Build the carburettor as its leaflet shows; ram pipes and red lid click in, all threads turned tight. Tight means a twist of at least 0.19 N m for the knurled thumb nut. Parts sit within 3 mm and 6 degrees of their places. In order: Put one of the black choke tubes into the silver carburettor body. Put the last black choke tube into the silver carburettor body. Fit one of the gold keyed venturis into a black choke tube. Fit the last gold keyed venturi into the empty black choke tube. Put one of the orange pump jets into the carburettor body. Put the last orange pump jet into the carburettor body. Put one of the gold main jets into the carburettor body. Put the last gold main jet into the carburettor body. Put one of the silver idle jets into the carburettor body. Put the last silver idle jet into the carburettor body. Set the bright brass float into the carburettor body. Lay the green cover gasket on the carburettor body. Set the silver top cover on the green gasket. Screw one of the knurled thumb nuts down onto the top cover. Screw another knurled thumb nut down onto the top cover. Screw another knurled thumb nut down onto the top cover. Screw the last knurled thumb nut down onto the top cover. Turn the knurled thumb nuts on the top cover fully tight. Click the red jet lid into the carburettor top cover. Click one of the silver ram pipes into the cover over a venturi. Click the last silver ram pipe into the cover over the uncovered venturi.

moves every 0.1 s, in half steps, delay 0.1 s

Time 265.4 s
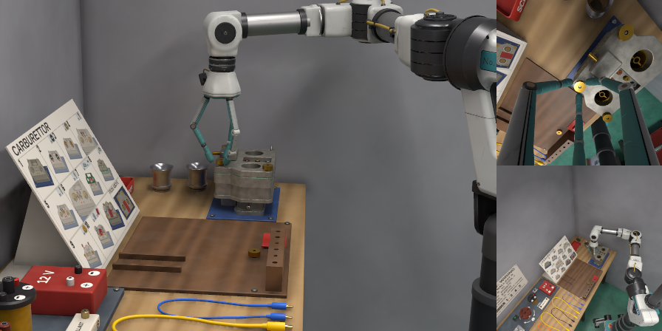C516 R487627707500600500596500528030t500479699i519511700m481510700e574547730

R503498499500354500500
R503498499500354500500e498506499
R503496499500354500500
R503496497500354500500e498504499
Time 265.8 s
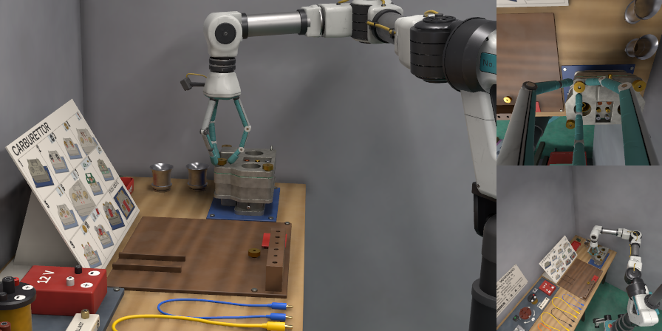C516 R487627707500600500539500592030t500479699i519511700m481510700e574548730

R501496496500354500500
R501498498500352500500e494510500
R503498499502352501500
R503498499500354500500
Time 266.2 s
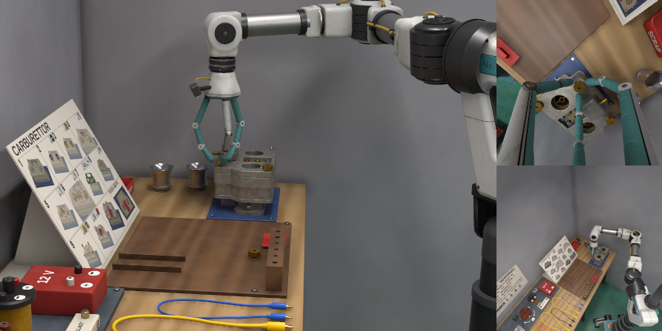C516 R487627707500600500453500588030t500479699i519511700m481510700e574548730

R503500499500354500500t500504501i496497500m505498500e498500499
R501502498500354500500
R501502498500380500500t500504500i496497500m505498500e500506500
R503500499500428500500t500501500i495498500m505497500
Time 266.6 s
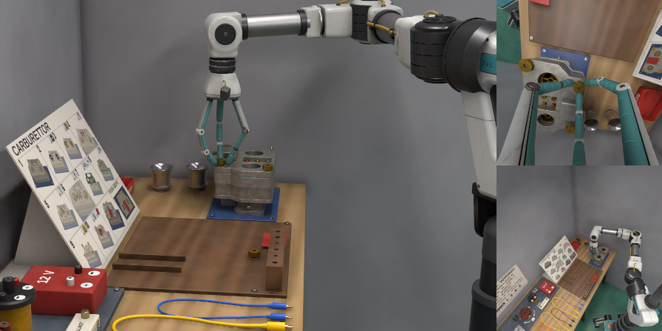C516 R487628707500600500403500522022t500482700i515508700m484509700e574548730

R503498497500470500500i495498500m501500499
Rt500504499i497498499m505498498
Rt500509497i491494496m510494496
Rt500510496i489493495m513492495
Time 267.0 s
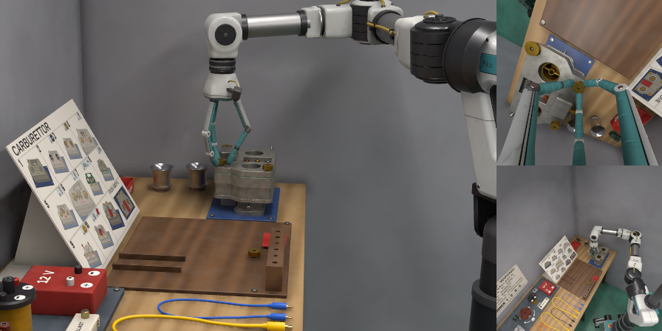C516 R487628707500600500400500509019t500484699i513508699m486508700e574548730

Rt500509497
R501496498500508500500t500510497i488492495m514492495
R501496498500550500500t500511497i487491495m515491495
R503496499500596500500m515490494e498500499
R503496497500630500500i486492494
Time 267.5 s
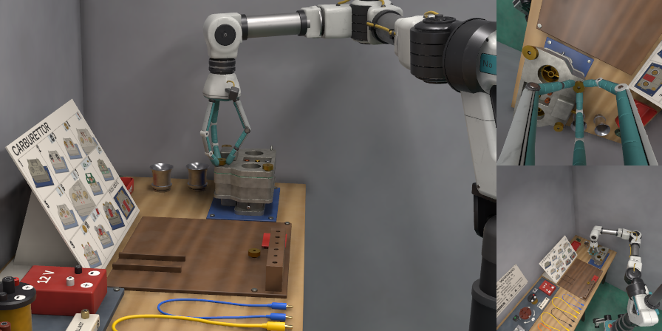C516 R487628707500600500406500534018t500484699i513508699m487509699e574548730

R503496497500642500500e500504500
R503496497500646500500
R503496497500648500500t500512496i485491494m515489494e496506501
R503496497500648500500t500513496i483490493m517488493
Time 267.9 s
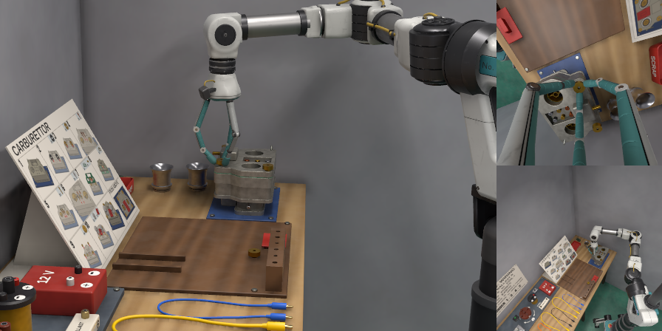C516 R487628707500600500466500594018t500484699i513508699m487509699e574548730

R501496496500646500500t500512496i485491494m515489494
R501498496500646500500t500513496i483489493m517487493e498498499
R501496496500646500500t500515495i481488492m519486492
R501496496500646500500i480488491m520485491e500504500
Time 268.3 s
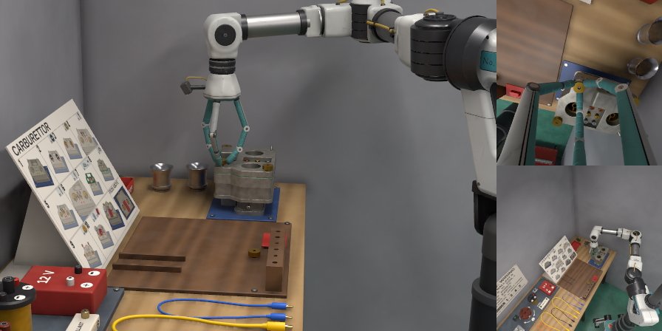C516 R487628707500600500551500586018t500485699i513508699m487509699e574548730

R501496496500646500500t500515495
R501496496500648500500e496502499
R501496496500648500500
R501496496502646501500e496504501
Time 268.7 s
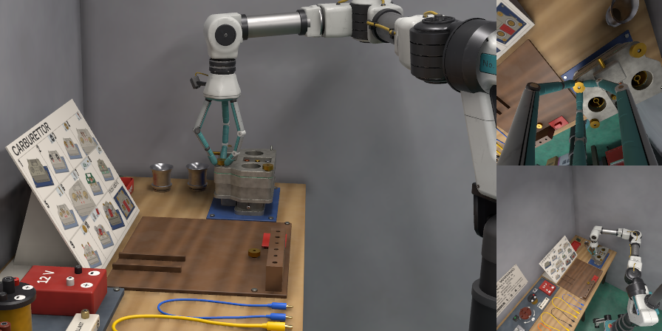C516 R488628707500600500599500514018t500484699i513508699m487509699e574547730

R501496496502646501500
R501496496500646500500e494504500
R501498498500646500500t500514495i481489492m517486492
R499496497500646500500t500513496i484491494m515488494
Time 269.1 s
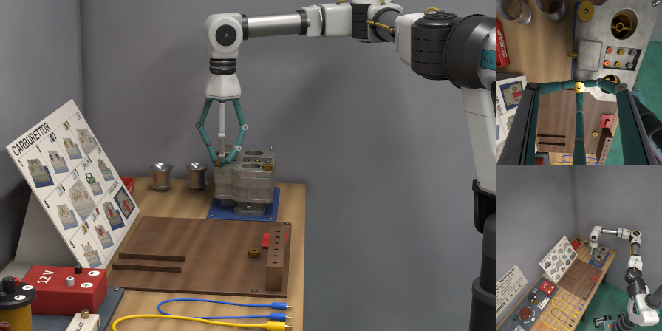C516 R488628707500600500574500432018t500484699i513508699m487508699e574548730

R501496498500648500500t500512496i485492494m514488494e496500499
R501496498499648502500t500513496i482490493m516487493
R501496498500648500500t500515495i480489492m518486492e500502500
R501496498500646500500t500516494i480488491m519485491
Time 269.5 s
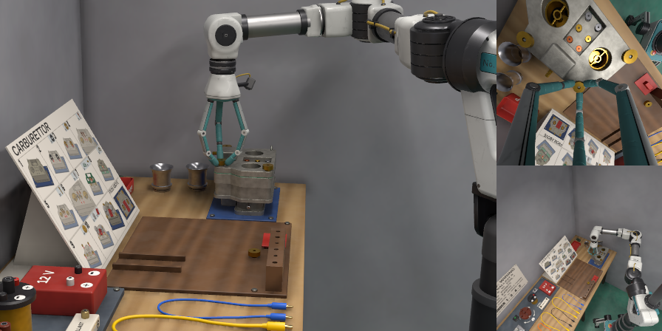C516 R487628707500600500493500400018t500484699i513508699m487508699e574547730

R501496498500646500500t500514496i483490493m516487493e492504499
R501496498500646500500t500512496i485492494m514488494
R501496498500638500500t500508497i489494496m510492496
R503496499500598500500t500503499i496498499m503497499
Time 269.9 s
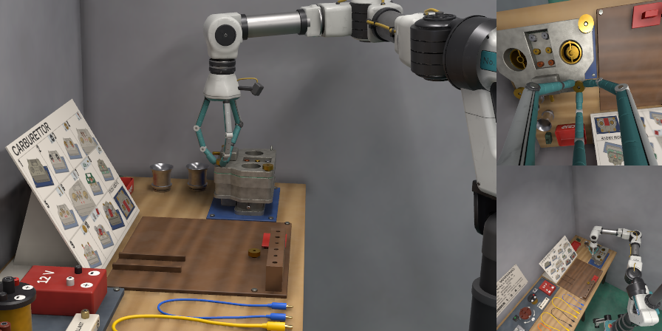C516 R487628707500600500419500441018t500483699i513508699m487508699e574547730

R503494499500542500500t500500499i501500500m500501500
R503492499500466500500t500499500i501501500m499501500e498506499
R503490499500406500500t500499500i501501500m499501500e498508499
R503492499500370500500t500498500i502501500m498501500e500506500
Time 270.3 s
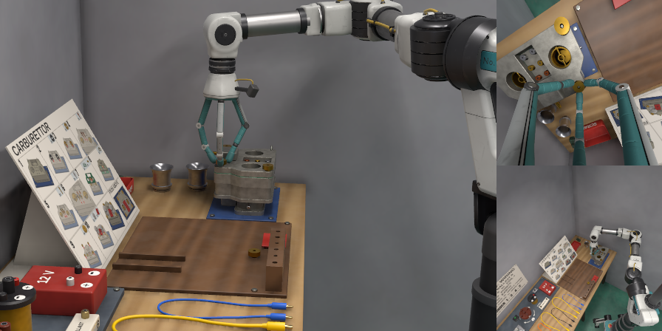C516 R487627707500600500421500439023t500481699i515510700m485509700e574547730

R503494499500358500500t500497500i503501500m497501500e500502500
R503498499500356500500
R503498497502354501500t500499500i502501500m498501500e498504499
R501498496502354501500
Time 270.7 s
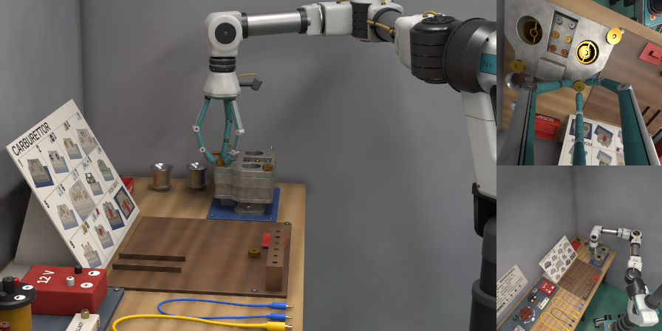C516 R487627707500600500496500400028t500479699i517511700m482510700e574547730

R501498496500354500500i501500500m499501500e494510500
R503498499500354500500i501500500
R501498498500354500500
R503498499500354500500e500500500
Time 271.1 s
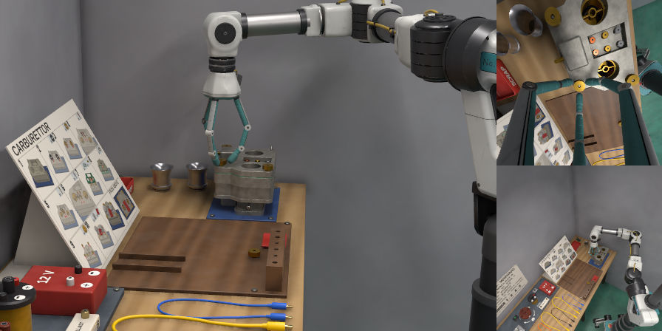C516 R487627707500600500575500434030t500479699i519511700m481511700e574547730

R503496499500354500500
R503496499500354500500e500506500
R503498499502354501500
R503498499502354501500e500506500
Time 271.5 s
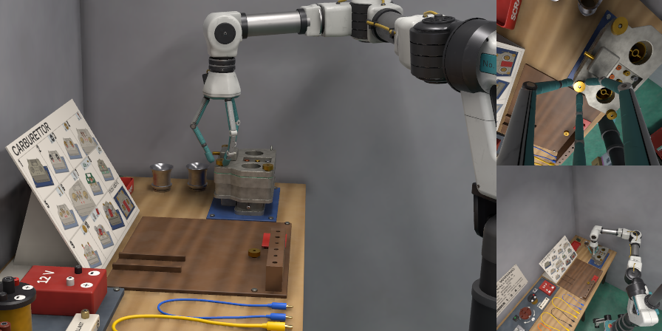C516 R487627707500600500599500516030t500479699i519511700m481511700e574547730

R501498496500354500500
R503498499500354500500e500506500
R503498499500354500500
R503498499500356500500e496508501
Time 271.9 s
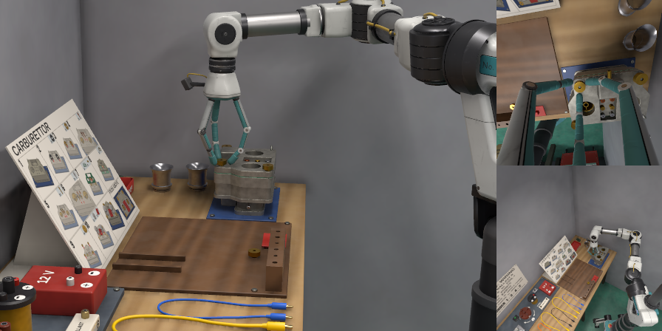C516 R487627707500600500550500587030t500479699i519511700m481511700e574548730

R503496497500356500500
R501496496500354500500
R503500499500354500500e498502499
R501498498500354500500
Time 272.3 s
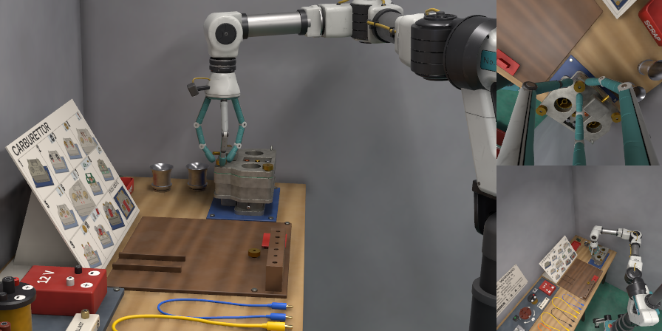C516 R487627707500600500465500594030t500479699i519511700m481511700e574548730

R501498498500354500500t500502501i497499500m503498500e498506499
R501498498500354500500t500504501i495497500m505497500
R503502499500362500500t500504500m505497500e494508500
R503502499500404500500t500506500i496497500m501499500
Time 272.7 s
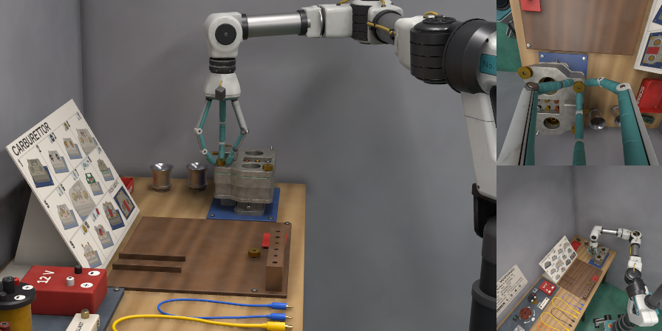C516 R487628707500600500406500533022t500482700i515509700m484509700e574548730

R501500496500450500500t500506500i499500500
Rt500504499i495497498m507496498
Rt500509496i487492495m516492494
Rt500515493i480487491m523487490
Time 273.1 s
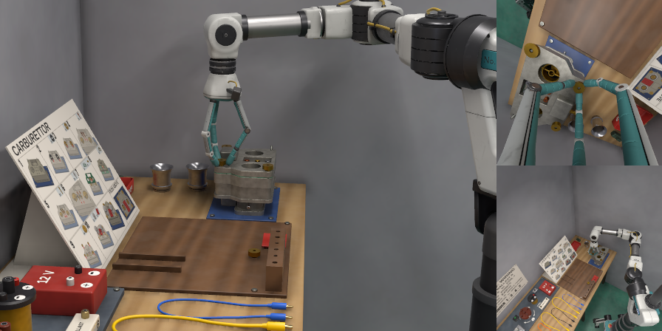C516 R487628707500600500401500512019t500484700i513508699m485508700e574549730

Rt500516494i479487491m523487490
Rm522488491
R503496499500526500500i480489492
R503496499500574500500
R503496499500616500500e500498500
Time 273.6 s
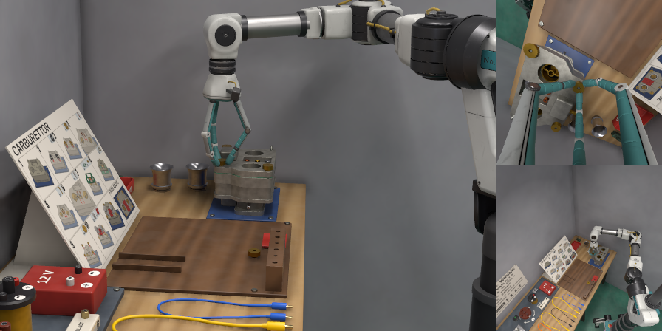C516 R487628707500600500402500520018t500485699i513507699m487509699e574548730

R503496499500638500500
R503496497500644500500i479489491m520485491e498504499
R501496496500644500500
R501496496500644500500e494506500
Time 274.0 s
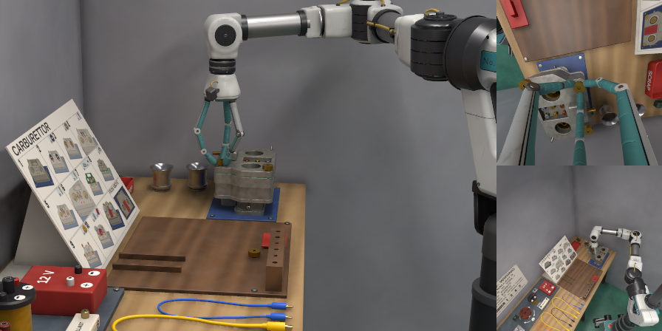C516 R487628707500600500447500585018t500485699i513508699m488509699e574548730

R501496496500644500500
R501496496500646500500e496502499
R501498496500646500500m519484491
R501496496500646500500e500502500
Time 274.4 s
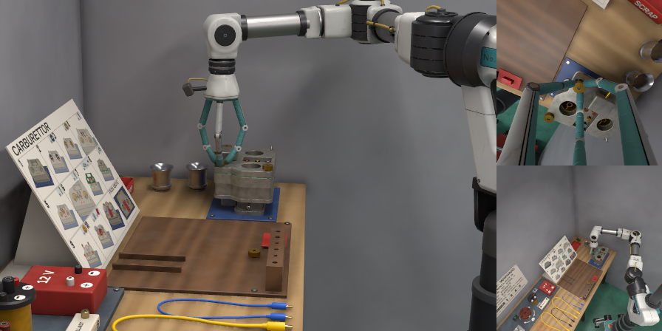C516 R487628707500600500532500595018t500485699i513508699m487509699e574548730

R501496496500646500500
R501496496499646502500e500502500
R501496496500646500500
R499496496500644500500e496506501
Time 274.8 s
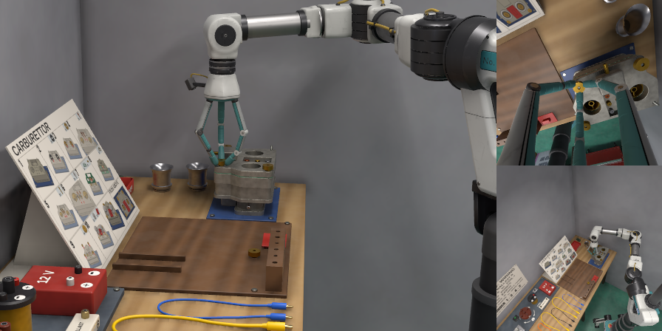C516 R487628707500600500594500535016t500486698i512508699m488508699e574548730

R499496496500644500500
R499496496500644500500e492504499
R499498496500646500500m517483491
R499498497500640500500
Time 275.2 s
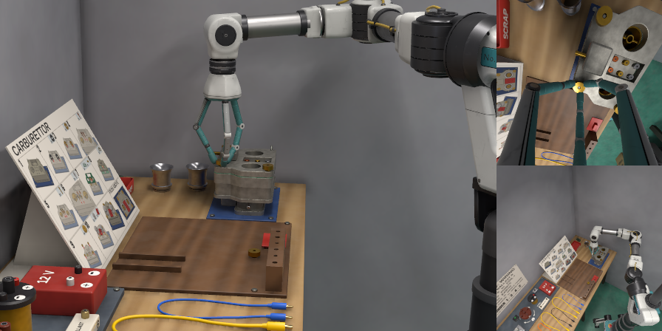C516 R488628707500600500587500451017t500484699i513508699m488509699e574548730

R499496497500628500500e498500499
R499496497500618500500
R499496497500612500500e498504499
R501496498500610500500
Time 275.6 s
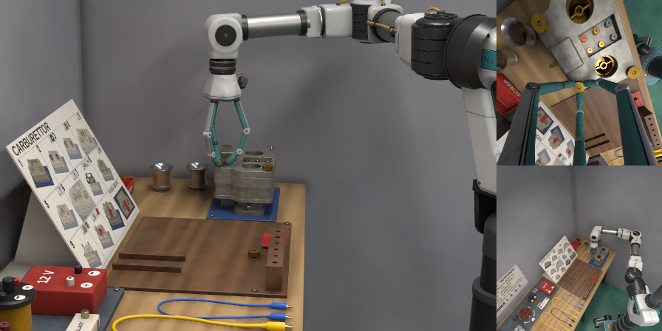C516 R487628707500600500528500404017t500484699i513507699m488509699e574548730

R501496498500610500500m515482492e494504500
R501496498500590500500
R501496498500554500500i477492491m513480492
hold
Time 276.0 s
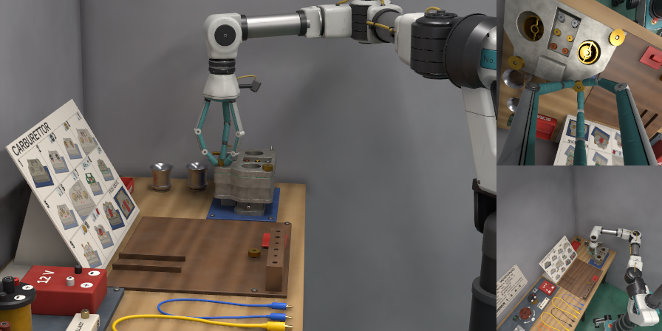C516 R487628707500600500468500405018t500483699i515505699m491510699e573548730

R503496499500506500500i475495491m510479493
hold
Rm510478493
Rt500508497i487497496m506491497
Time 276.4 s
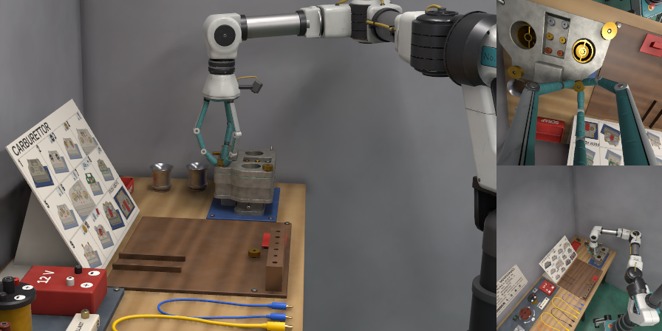C516 R487628707500600500464500407018t500483699i515505699m490510699e573548730

Rt500499500i500499500m501500500
R503494499i501500500m499500500
Rt500499500i501501500m498500500
R503486497m499499500
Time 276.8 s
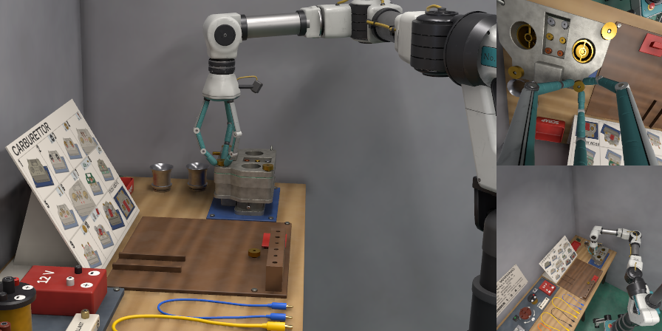C516 R487628707500600500464500407022t500481699i517506700m489512699e574548730

R505472491502496501500t500499500m499499500
R509464476502484501500t500493500i505504500m492503500
R513470454500466500500t500492500i505505500m490502500
R519488426500446500500t500496500i504505500m492502500
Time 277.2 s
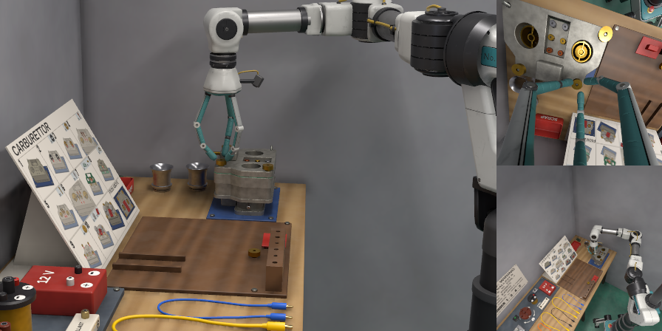C516 R488623704500600500472500404034t500475699i521509700m482513700e574547730

R522506399500426500500m497500500e482506498
R526522384500416500500e472510494
R528532378500410500500i500501500m500499500
R529542379500410500500
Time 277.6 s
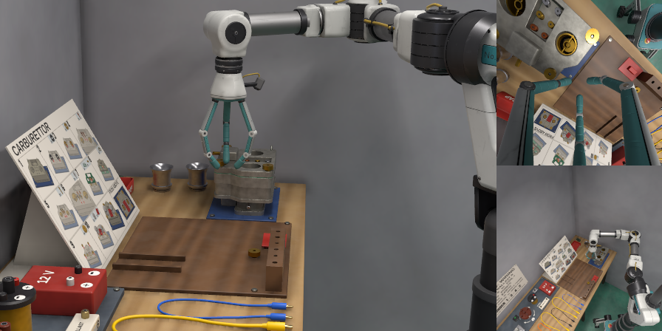C516 R492626685500600500519500402037t500475699i522512700m479513700e569548729

R527544380500410500500
R529544379498410499500
R529544379498410499500
R529544379498410499500
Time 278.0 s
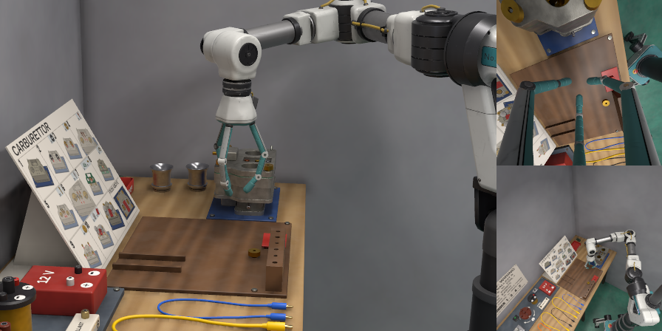C516 R497634664500600500568500427037t500475699i522512700m479513700e559548726

R529544381500412500500
R527542384500416500500
R526538394500422500500
R522536416500438500500
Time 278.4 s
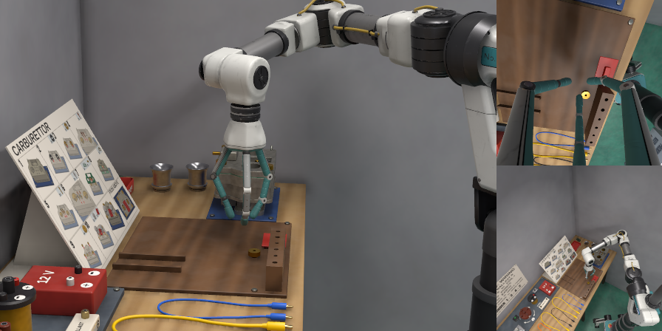C516 R501642644500600501596500470037t500475699i521512700m479513700e543550719

R516536444498458499500
R511530470498478499500
hold
R503504497
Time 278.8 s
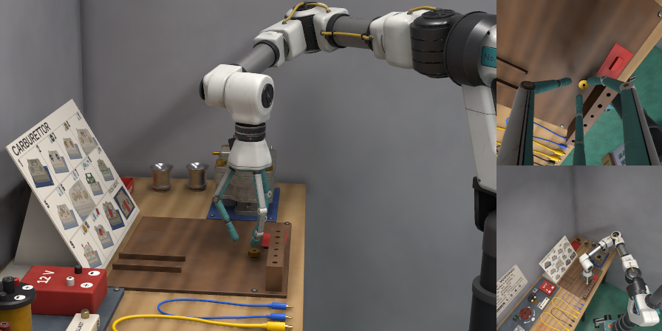C516 R503648636500600500599500490037t500475699i521512700m479513700e537552715

hold
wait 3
R504498501
hold
hold
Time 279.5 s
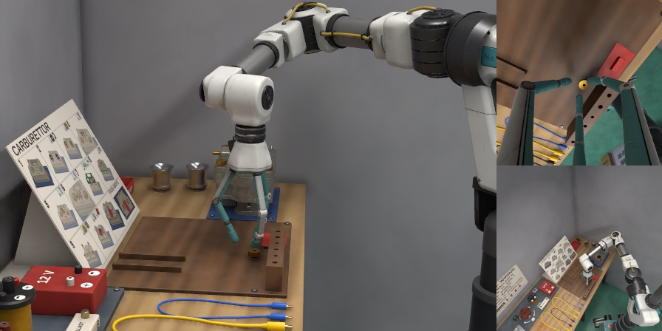C516 R503648637500600500599500489037t500475699i521512700m479513700e537552715

hold
R503498499
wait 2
R504510499
R506522500
R506532500
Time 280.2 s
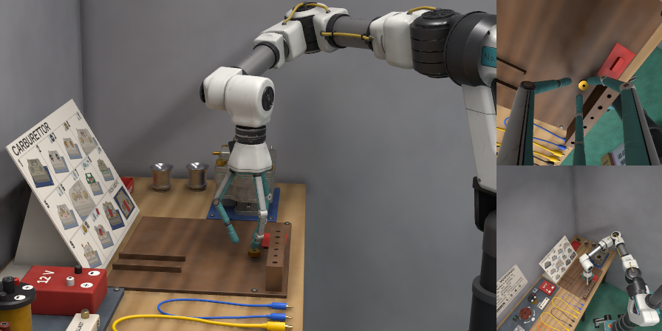C516 R503650637501600500599499489037t500475699i521512700m479513700e537552715

R504530499t500502500i497499500m502498500
R503522499t500504500i496498500m504497500
R503510497t500504500i496497500m504497500
R503502497t500504500i497498500m503498500
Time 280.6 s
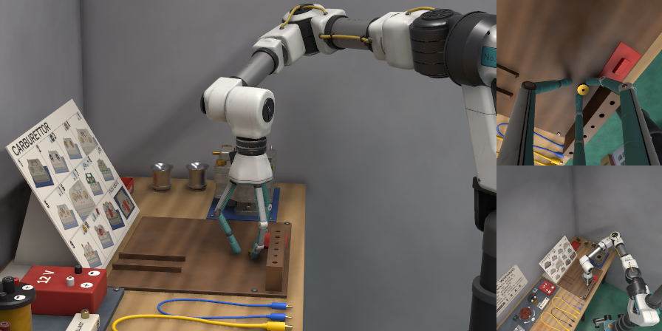C516 R503655637501600500599499489029t500479699i518511700m482510700e536553714

R501498498i496498499m504498499
R491498501t500505498i491495497m509495497
R482496502t500506498i489494496m511495496
R483496500t500502499i493497498m507498498
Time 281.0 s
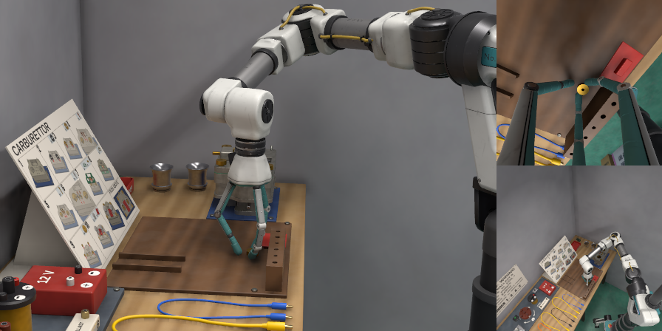C516 R502655637500600500599499489021t500484698i517507699m484506699e535553714

Rt500495501i500502500m500503500
Rt500490502i504505501m495506501
Ri505505501m495506501
Ri504504501m495505501
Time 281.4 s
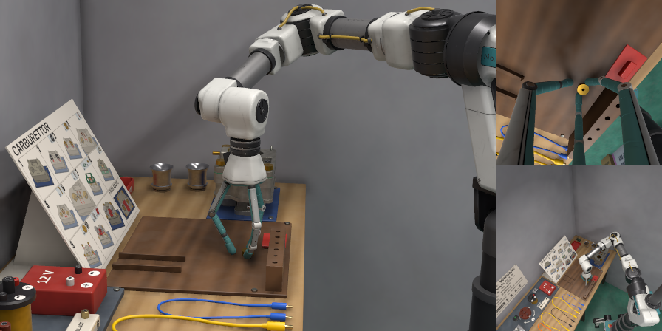C516 R500655637501600500599499489033t500476699i520511700m480511699e535553713

Ri502501500m498502500
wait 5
R506498500498500499500
R511498500496500501500
R515498501492500499500
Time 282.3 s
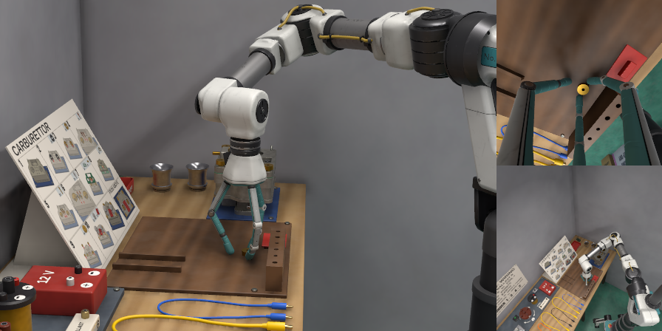C516 R501655637501600499599499489037t500476699i522512700m478513699e536553714

R517496500t500502500i497499500m502499500
R513498500494500498500t500505500i495498500m504497500
Ri495498500
Rt500505500i495497500m504497500
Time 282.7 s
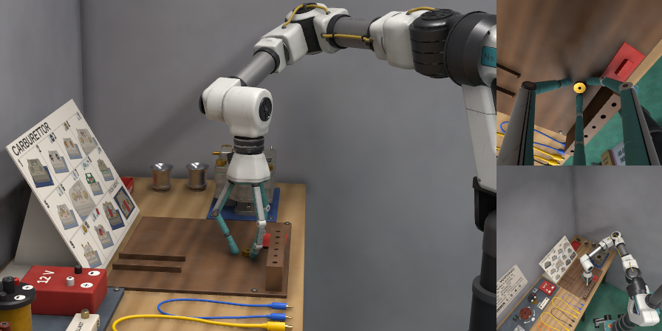C516 R503655637501600495599498489030t500479699i518511700m481511699e538552716

Rt500505500i496497500m504498500
Ri496497500m504498500
Rt500501500i495497500m504498500
R503498499t500503499i495497498m504498499
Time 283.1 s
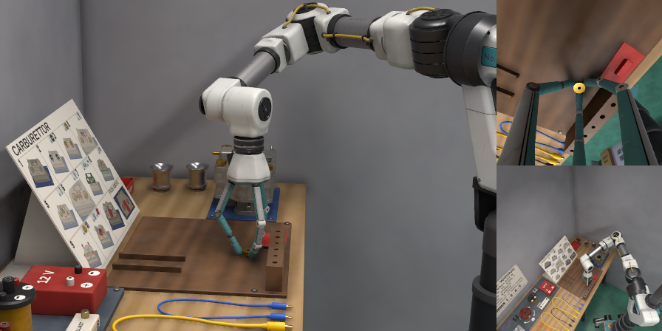C516 R503655637502600495599498489021t500483700i514508700m484509700e538552716

Rt500508497i490494496m509494496
R503492499t500513496i485492494m515491494
R504484501500498500500i485491494m515491494
R504468512500488500500i484491493m515492494
R508456531501476503500
